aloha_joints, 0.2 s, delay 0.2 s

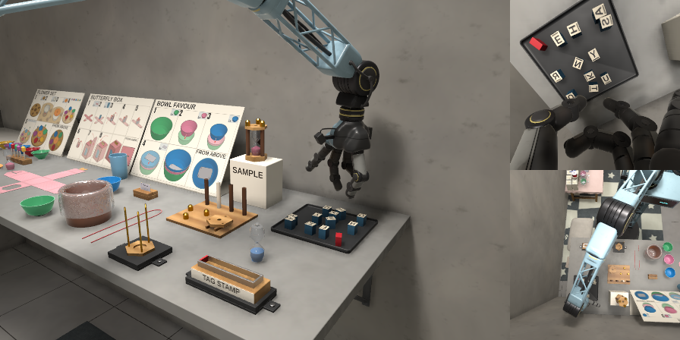R joints 21 71 8 53 -6 57 -84, 918 -251 96, 2 5 -100, 36 93 5, 28, tips 0 -27 176, 30 126 156, 0 25 178, -30 -25 119. Torso joints 617. Base. Camera 88 -767 423, 67 69 -29, 71 -70 -1
[0.363, 1.238, 0.143, 0.921, -0.099, 0.987, -1.467, 0.19, 0.000, -0.027, 0.176, 0.030, 0.126, 0.156, 0.000, 0.025, 0.178, -0.030, -0.025, 0.119, 0.617, 0.000, 0.000, 0.000]

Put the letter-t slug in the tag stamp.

[0.363, 1.286, 0.151, 0.888, -0.117, 0.983, -1.521, 0.18, 0.000, -0.027, 0.176, 0.030, 0.126, 0.156, 0.000, 0.024, 0.178, -0.030, -0.025, 0.119, 0.617, 0.000, 0.000, 0.000]
